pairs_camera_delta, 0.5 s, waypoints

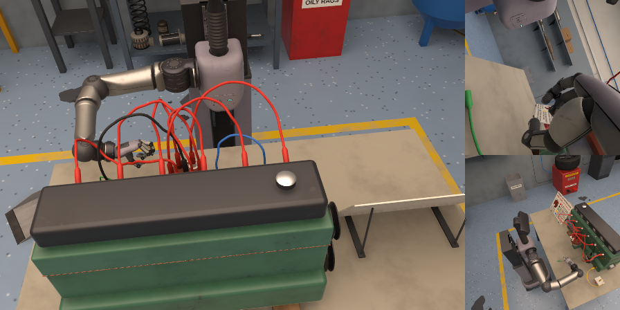R -267 15 1345, 65 58 50, 71 -70 -10, 15, tips 14 20 91, 14 59 91, 5 36 62, -8 34 55. Base. Camera 1102, -4 -69 -72

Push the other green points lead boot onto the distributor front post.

position x=-1 y=+0 z=+1 grip=+1 thumb thumb_x=+0 thumb_y=+0 thumb_z=+0 index index_x=+0 index_y=+1 index_z=+0 middle middle_x=+0 middle_y=+0 middle_z=+0 ring ring_x=+0 ring_y=+0 ring_z=+0 | base forward=-12 left=+81 turn_left=-0.1
